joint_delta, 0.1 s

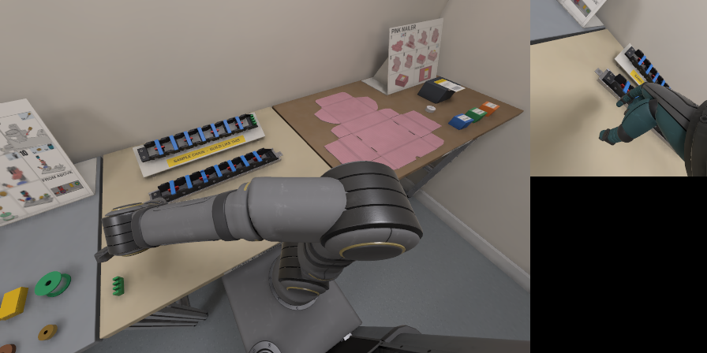R joints -53 -11 7 123 -40 57 84, 308 251 921, 2 -1 -100, 100 -8 2, 34, tips 13 7 105, 13 71 106, 5 36 62. Torso joints 410. Base. Head -27 52. Camera 6 124 1375, 55 -29 -78, -46 -89 0

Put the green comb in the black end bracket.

R461595566406497552571499t500500500i500500500m500501500 B500500500
